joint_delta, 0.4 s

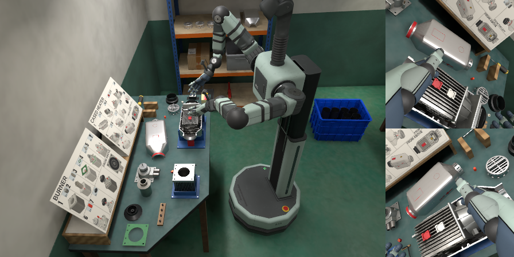R joints 147 18 -36 144 -51 21 42, 418 -232 1083, 47 81 -35, 51 -58 -64, 18, tips 47 87 63, 22 120 82, 5 115 99, -13 107 95. L joints 100 22 69 119 23 32 56, 440 -123 1077, 4 -98 -21, -72 -18 67, 15, tips 47 -87 63, 22 -117 85, 5 -114 100, -13 -107 95. Torso joints 823. Base. Camera 659 1121 2060, -10 -73 -68, -98 21 -7

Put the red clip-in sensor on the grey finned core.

R503491492500489491504507t501500499i500500500m499514487r498515487 L505503503502503495503509t500500500i501496496m499485487r498485487 B500500500
